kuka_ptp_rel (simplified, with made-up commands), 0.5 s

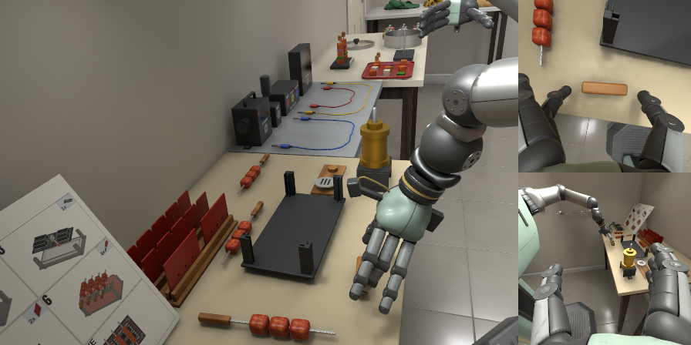R joints -20 57 52 132 -63 50 157, 365 -244 314, 22 96 -17, 97 -22 2, 126, tips 0 -75 145, 23 74 147, 0 74 147, -23 74 147. L joints 111 69 -123 117 -55 -19 -137, 557 356 55, 46 -1 -89, 0 -100 0, 101, tips 0 61 145, 23 -102 129, 0 -58 147, -23 -103 129. Torso joints 716. Base. Camera 544 911 515, 27 -85 -46, -96 -25 -12

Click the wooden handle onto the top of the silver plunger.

R: PTP_REL {A1 -0.03, A2 -0.06, A3 0.09, A4 0.05, A5 -0.05, A6 0.03, A7 -0.01}
L: PTP_REL {A1 -3.31, A2 -1.25, A3 -0.60, A4 -2.16, A5 3.70, A6 -1.27, A7 -1.59}
L: GRIP(101.9)
